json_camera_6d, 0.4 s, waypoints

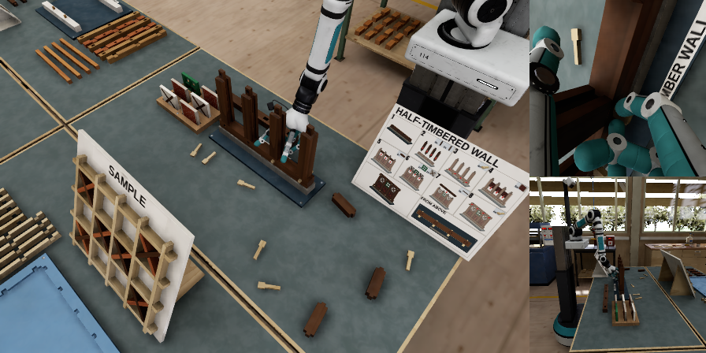R 61 -91 1217, -36 83 42, 90 20 38, 70, tips 0 -94 146, 11 -5 144, -13 -17 93, -9 10 145, -112 -36 130. Base. Camera 1007, -1 -59 -81
{"arm": {"position": [0.061, -0.091, 1.217], "rotation": [-0.226, -0.520, 0.824, 0.904, 0.204, 0.376], "gripper": 0.070, "thumb": [0.000, -0.094, 0.146], "index": [0.011, -0.005, 0.144], "middle": [-0.013, -0.017, 0.093], "ring": [-0.009, 0.010, 0.145], "little": [-0.112, -0.036, 0.130]}, "base": [0.000, 0.000, 0.000]}

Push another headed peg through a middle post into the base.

{"arm": {"position": [0.059, -0.090, 1.216], "rotation": [-0.227, -0.519, 0.824, 0.903, 0.204, 0.377], "gripper": 0.055, "thumb": [0.000, -0.094, 0.146], "index": [0.001, 0.000, 0.138], "middle": [-0.013, -0.017, 0.093], "ring": [-0.002, 0.003, 0.140], "little": [-0.114, -0.037, 0.128]}, "base": [0.000, 0.001, 0.000]}
